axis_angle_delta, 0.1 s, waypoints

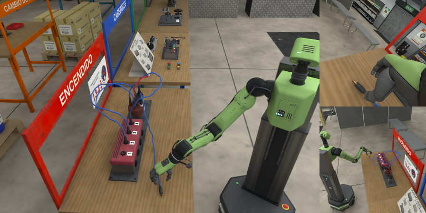R 625 -410 81, 6 -9 -99, 81 -58 10, 49, tips 15 15 124, 21 79 125, 4 79 126, -12 79 121. Base. Camera 1274 83 1149, -65 -48 -59, -58 81 -3

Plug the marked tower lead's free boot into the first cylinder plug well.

position: 0.3 -0.7 -2.2; rotation: 0.57 0.02 -0.82 8.5; gripper: 5.0; thumb: 0.0 -0.1 0.0; index: 0.0 0.1 0.0; middle: 0.0 0.1 0.0; ring: -0.1 -0.1 0.1
base: 0.0 0.0 0.0
